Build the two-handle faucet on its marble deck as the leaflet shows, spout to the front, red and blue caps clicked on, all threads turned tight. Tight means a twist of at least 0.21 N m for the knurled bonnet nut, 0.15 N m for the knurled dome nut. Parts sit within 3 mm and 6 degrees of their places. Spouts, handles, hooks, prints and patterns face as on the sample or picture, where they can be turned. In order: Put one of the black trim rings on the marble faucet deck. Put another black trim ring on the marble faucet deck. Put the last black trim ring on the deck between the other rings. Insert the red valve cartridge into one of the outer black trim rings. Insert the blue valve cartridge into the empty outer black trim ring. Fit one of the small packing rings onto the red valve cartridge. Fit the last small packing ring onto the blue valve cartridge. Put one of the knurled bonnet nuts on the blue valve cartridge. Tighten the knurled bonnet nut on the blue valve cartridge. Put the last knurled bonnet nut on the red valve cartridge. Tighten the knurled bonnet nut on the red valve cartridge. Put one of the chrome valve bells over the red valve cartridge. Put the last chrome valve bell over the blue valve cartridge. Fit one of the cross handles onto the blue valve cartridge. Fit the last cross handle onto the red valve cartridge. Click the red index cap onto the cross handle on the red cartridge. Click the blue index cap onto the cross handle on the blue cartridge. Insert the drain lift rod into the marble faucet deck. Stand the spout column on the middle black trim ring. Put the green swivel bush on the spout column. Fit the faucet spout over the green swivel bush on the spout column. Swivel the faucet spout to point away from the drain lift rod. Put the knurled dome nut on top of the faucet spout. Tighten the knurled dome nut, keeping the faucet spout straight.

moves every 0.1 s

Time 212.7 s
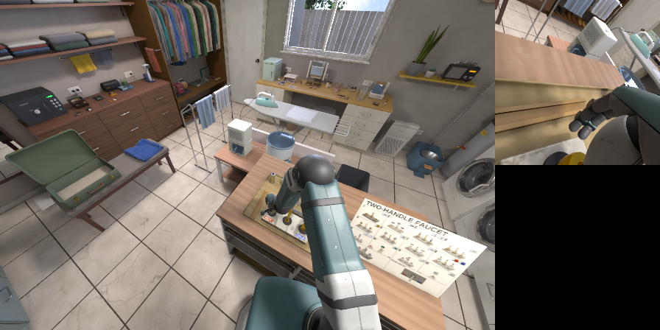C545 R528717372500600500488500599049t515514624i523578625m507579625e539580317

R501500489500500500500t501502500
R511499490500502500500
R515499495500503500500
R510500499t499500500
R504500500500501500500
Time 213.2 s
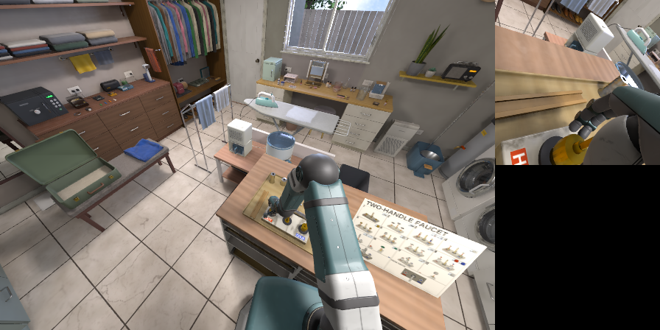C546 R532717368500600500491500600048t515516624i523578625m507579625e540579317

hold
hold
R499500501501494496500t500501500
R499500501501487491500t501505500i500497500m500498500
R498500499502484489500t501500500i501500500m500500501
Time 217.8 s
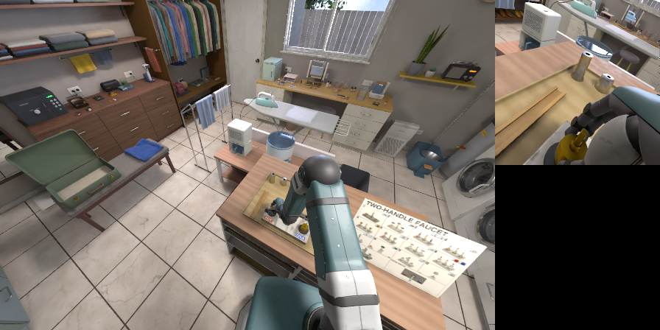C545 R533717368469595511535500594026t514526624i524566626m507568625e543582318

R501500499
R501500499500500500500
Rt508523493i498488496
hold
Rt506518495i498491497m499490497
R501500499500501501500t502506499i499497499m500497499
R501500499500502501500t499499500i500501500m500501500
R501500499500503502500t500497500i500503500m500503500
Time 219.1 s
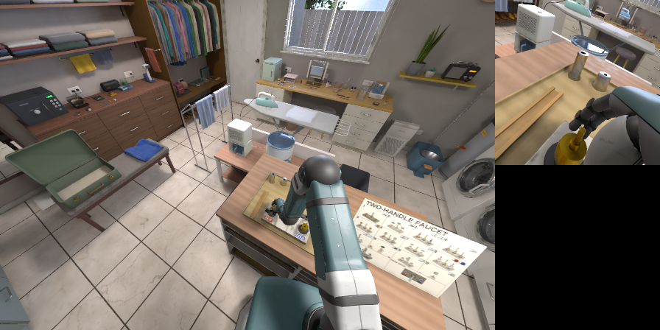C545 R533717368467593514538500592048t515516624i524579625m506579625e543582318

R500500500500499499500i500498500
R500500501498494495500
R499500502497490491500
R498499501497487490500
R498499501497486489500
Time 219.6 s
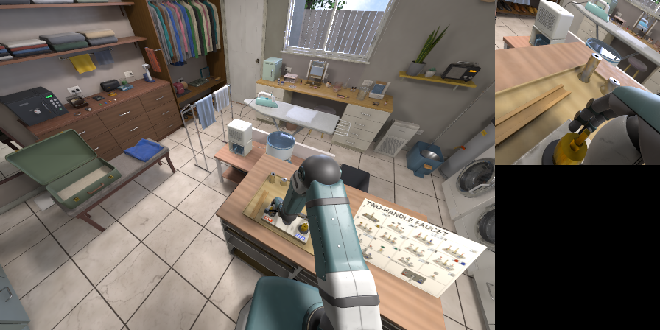C545 R533717368478597505523500597046t515516624i524577625m506578625e543581318

R498499501498486490500
R498499501498487490500
R498500500499486490500
R498500500500486490500
R498500500500486490500
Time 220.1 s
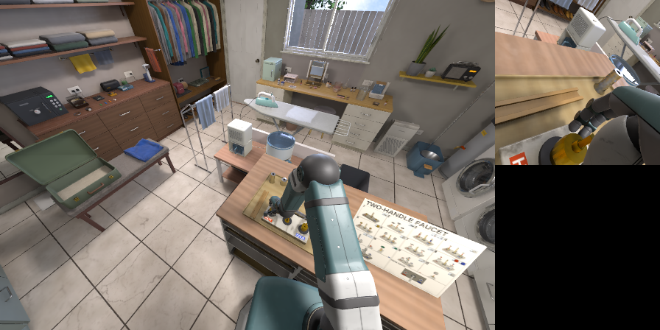C545 R532717368497600500496500600046t515516624i524577625m506578625e541580317

R498499500500486490500
R498499500501486490500
R498500500502486490500
R498500499503486491500
R498500499503486491500
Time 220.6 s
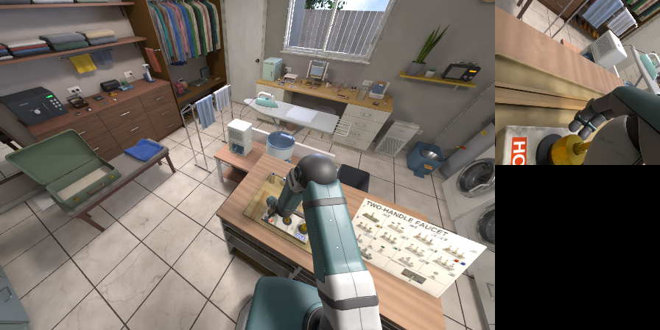C545 R532717368515599505470500595046t515516624i524577625m506578625e539579317

R499500499503486490500
R499501498504486490500
R498501498505486490500
R498501498505487491500
R499500499503493495500
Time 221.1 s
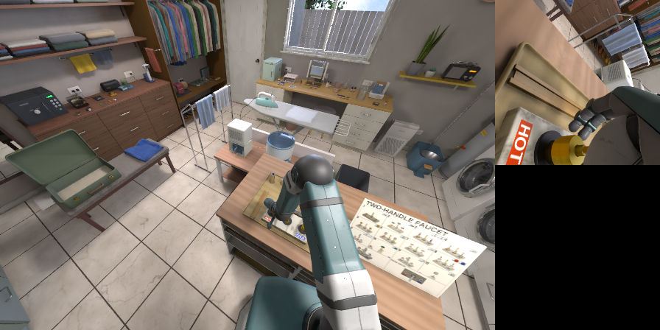C545 R532717368529594518447500585046t515516624i524577625m506578625e538580317

R500500500501498498500
hold
R500500500500500500500
Rt500504500i500496500m500495500
R500500499
Rt500504500i500496500
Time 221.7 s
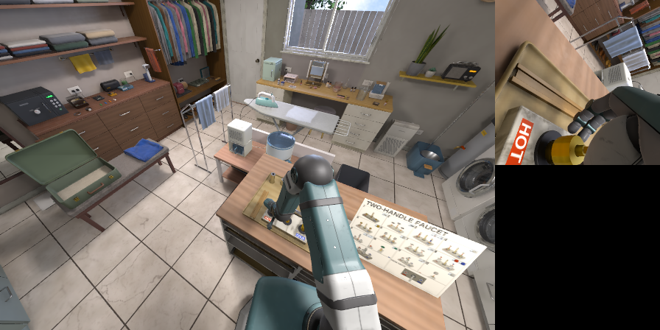C545 R532717368530594519446500584039t515519624i524574625m506574625e537580317

Rt500504500i500496500m500496500
Ri500496500m500496500
Rt500503500i500496500m500496500
Rt500503500i500496500m500496500
Rt500504500i500496500m500498500
R500500500500501501500i500496500m500501500
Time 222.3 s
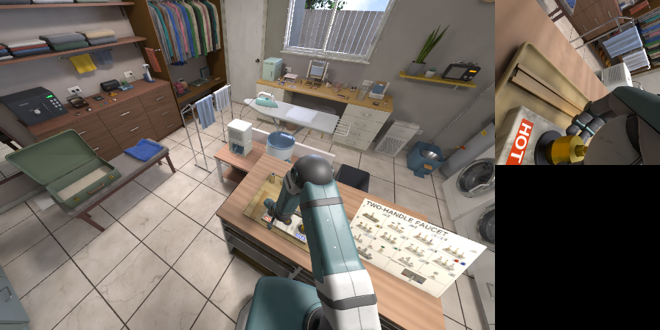C545 R532717368530594519446500584030t515524624i524568625m506569625e537580317

R501499500498506504500i499499500m500498499
R502499501495511508500t501512497i499496499m500493498
R502500501495513509500t502517496i499493498m500490497
R502499501496513509500t503517495i499492498
R502499501496513509500t504519495i498491498m499490497
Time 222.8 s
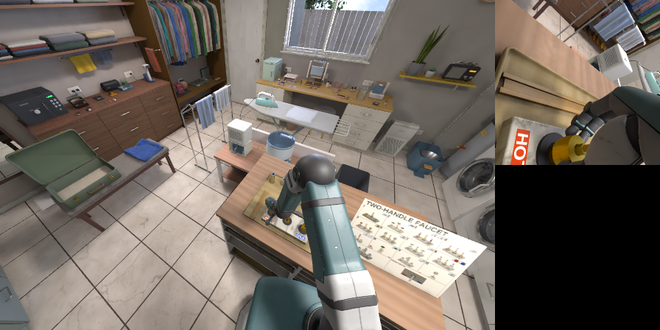C545 R532717368519598508462500593027t513526624i524567625m507569625e539579317

R502499501497514510500t505521493i498491497m499489496
R503499501498514510500t505522493i498491497m499488496
R504500501498514509500
R504499501498514510500
R504499500499515510500
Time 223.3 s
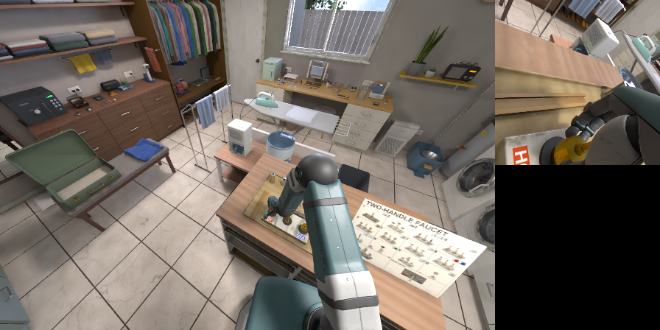C545 R532717368502600500487500599026t512526624i524566625m506569625e540579317

R505500500499514510500t508521494
R505500500500514509500
R505500499500514510500
R505500499501514510500t510522494m499487496
R505501498501514510500
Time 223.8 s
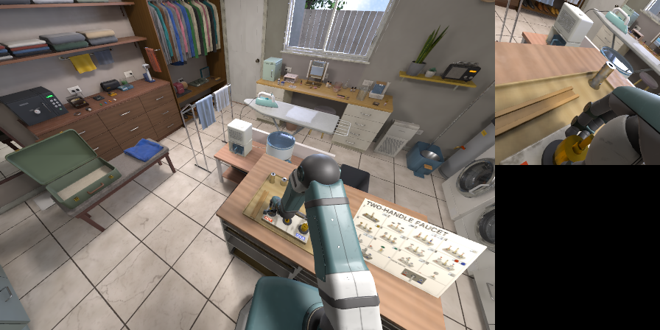C545 R532717368485599502513500599026t511527624i524565624m507569625e542580317

R504501498502514510500
R504501498502514511500
R504501498502513510500t511521493m499486495
R504501498502508506500
hold
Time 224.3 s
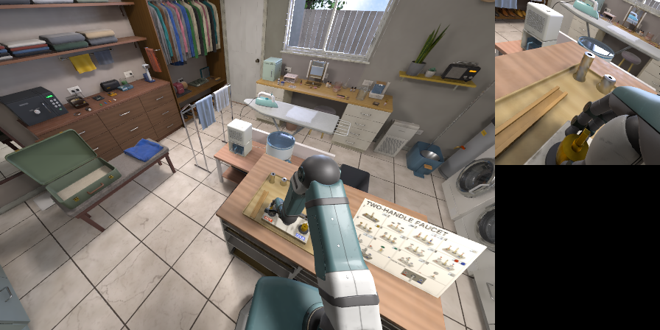C545 R532717368470595511534500594025t511527623i524566625m506570625e543582318

R503500499500502501500t513521493i498490497
hold
hold
Rt510515496i498492498m500489496
R503500499500502501500t503505499i499497499m500496499
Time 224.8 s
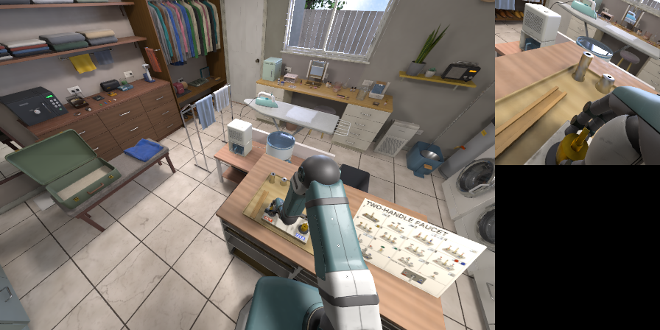C545 R532717368469594512534500594026t512528623i525566625m506570625e543582318

R503500499500503502500t499499500i500501500m500501500
R503501499501504503500t499497500i500503500m500503500
Rt500495500i500505500m500505500
R502500500t502490501i499509500m500508500
Rt503491501i499509500m500505500
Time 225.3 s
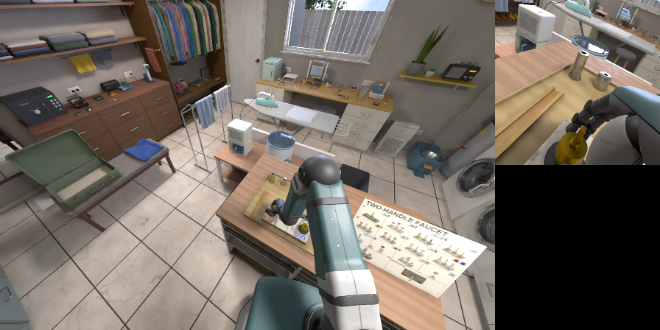C545 R533717368467593514538500593037t511522624i525573625m506576625e543582318

Rt503494501i499505500m500502500
R500500500499499499500
R499500501498495495500
R499499502497490491500t501500500
R498499502497487489500
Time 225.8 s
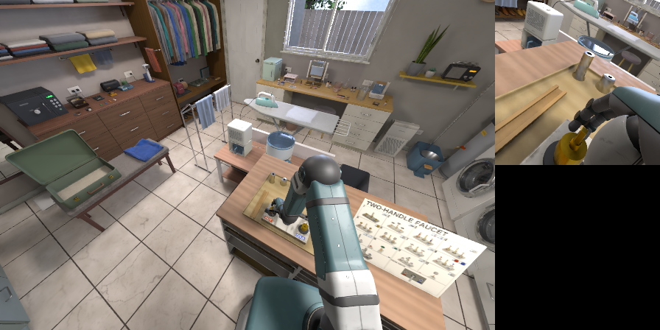C545 R533717368473596509530500595047t514516625i524578625m506578625e543581318

R498499501497486489500
R498499501498486490500
R498499501499486490500
R498500500499486490500
R498500500499486490500
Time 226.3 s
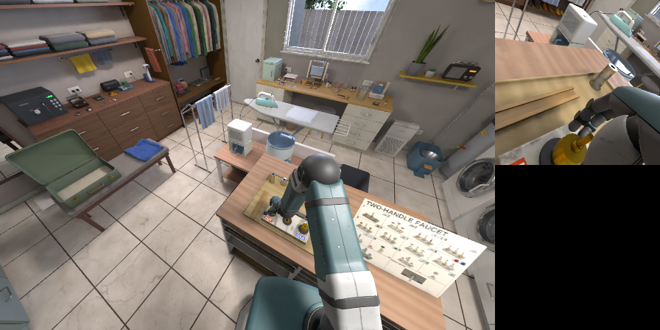C545 R533717368491600501504500600047t515516625i524578625m506578625e541580317

R498500500500486490500
R498499500501486490500
R498499500501486490500
R498500500502486490500
R498500499503486490500
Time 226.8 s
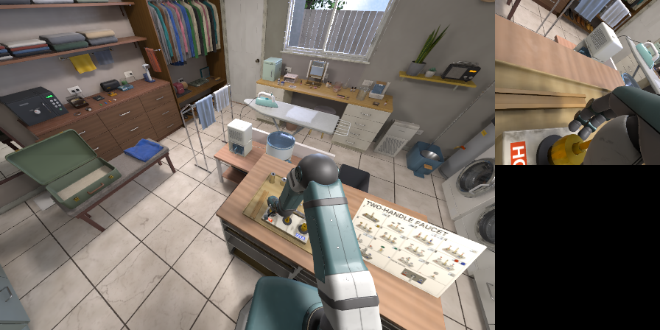C545 R532717368510599502477500597047t515516625i524578625m506578625e540579317

R498500499503487491500
R499500500502492495500
hold
hold
R500500499t500505500i500495500m500495500
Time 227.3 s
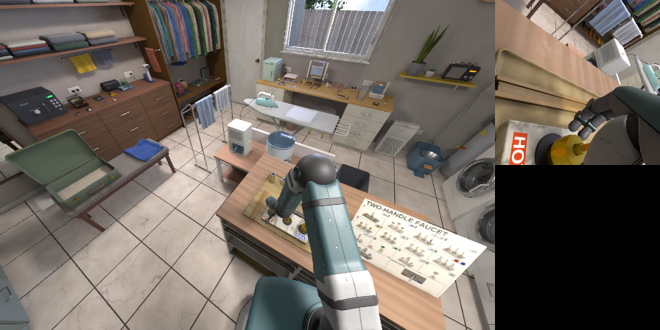C545 R532717368518598507465500594047t515516625i524578625m506578625e539579317

hold
R500500499t500505500i500495500m500495500
Rt500505500i500495500m500495500
Rt500504500i500495500m500495500
Rt500504500i500495500m500495500
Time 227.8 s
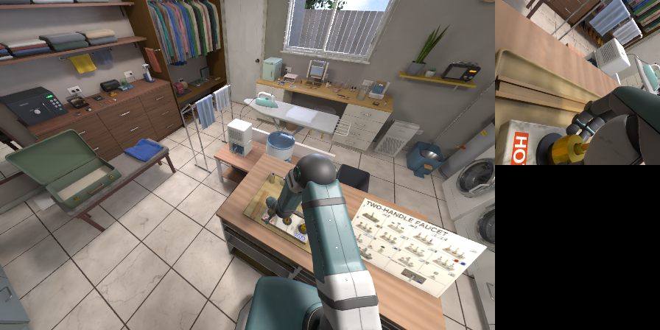C545 R532717368518598507465499594031t515524625i524569625m506570626e539579317

Rt500505500i500495500m500498500
R500500500499501500500t500505500i499495500m500500499
R501500500498506504500t501507498i499497499m500496498
R502500500498511508500t502521494i498491497m500488496
R502500500498514509500t503527491i498488496m500485495
R502499501498515510500t504529489i498486495m499484494
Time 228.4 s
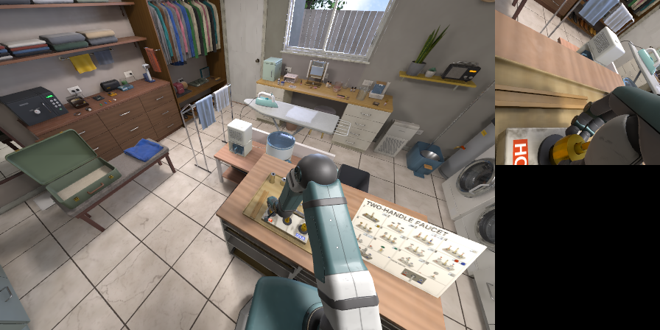C545 R532717368509600502478500598026t513527624i524567625m506569625e540579317

R503499501498515510500t506532487i498485495m499483493
R503499500499514510500t509535485i497484494m499481492
R504499500500514510500i497484495
R504499500500515510500t513534486
R505499500500515510500
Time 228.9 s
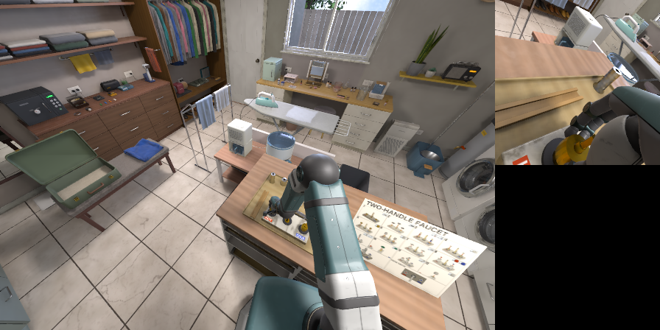C545 R532717368490600501505500600024t508528623i525565625m507570625e541580317

R505500499501514510500t515535485m498479492
R505500499501509506500
hold
hold
R501500500500500500500
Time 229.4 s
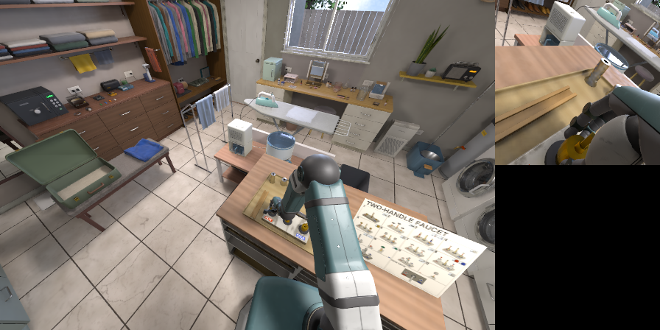C545 R532717368482598504517499599023t511529623i525564625m506570625e542580317

hold
Rt513533486
hold
Rt511529489i497489496m500482494
R504500499500502501500t504513497i499495499m500492498
